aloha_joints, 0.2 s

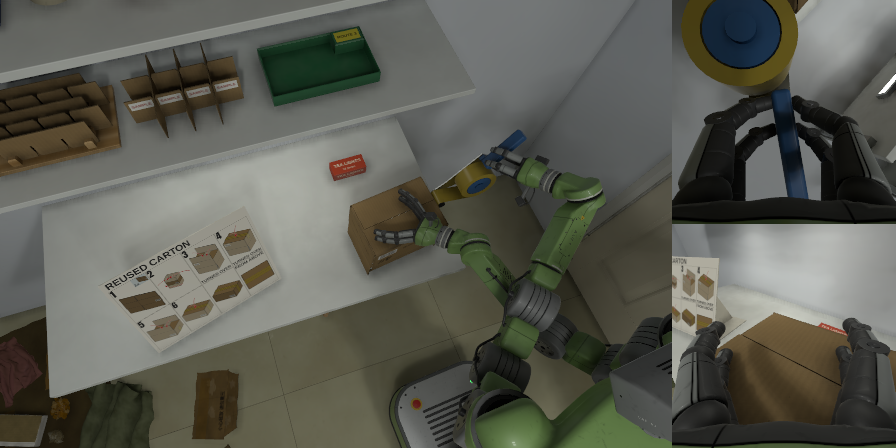R joints -25 -10 57 67 33 -45 82, 649 123 213, 77 61 -20, 62 -79 0, 126, tips 18 -74 146, 18 74 147, -18 73 147, -18 -74 147. L joints -52 53 35 19 -33 -100 -45, 669 -190 312, 85 37 -38, 5 66 75, 16, tips 19 13 146, 18 -18 145, -18 -14 145, -18 18 147. Torso joints 655. Base. Camera 202 478 1335, 39 -16 -91, -36 -93 1
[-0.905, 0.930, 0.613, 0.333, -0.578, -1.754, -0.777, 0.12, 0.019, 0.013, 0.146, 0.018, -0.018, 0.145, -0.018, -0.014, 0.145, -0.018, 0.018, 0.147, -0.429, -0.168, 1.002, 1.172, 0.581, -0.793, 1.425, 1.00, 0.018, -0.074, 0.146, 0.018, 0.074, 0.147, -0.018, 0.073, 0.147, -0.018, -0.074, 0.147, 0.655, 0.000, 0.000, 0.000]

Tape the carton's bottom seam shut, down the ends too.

[-0.903, 0.930, 0.612, 0.329, -0.593, -1.756, -0.798, 0.00, 0.018, -0.011, 0.132, 0.019, 0.019, 0.125, -0.017, 0.016, 0.129, -0.017, -0.020, 0.126, -0.424, -0.163, 0.993, 1.161, 0.601, -0.804, 1.413, 1.00, 0.018, -0.074, 0.147, 0.018, 0.074, 0.147, -0.018, 0.076, 0.146, -0.018, -0.078, 0.145, 0.655, 0.000, 0.000, 0.000]
